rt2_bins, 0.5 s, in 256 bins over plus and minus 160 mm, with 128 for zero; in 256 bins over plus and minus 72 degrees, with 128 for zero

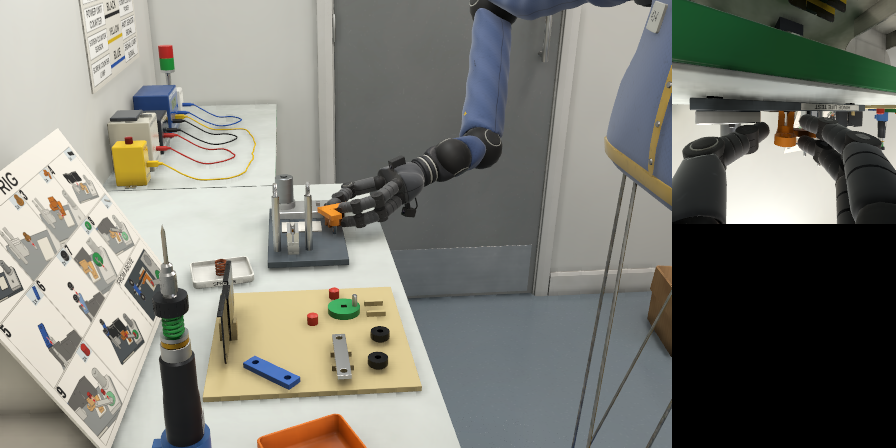R 610 -258 45, 86 45 -24, -45 89 5, 38, tips 0 -31 176, 15 29 178, -15 30 178. Camera 622 989 520, 0 -93 -38, -100 0 -1

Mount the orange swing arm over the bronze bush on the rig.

0 128 128 128 128 128 128 210 128 133 128 128 123 128 128 123 128
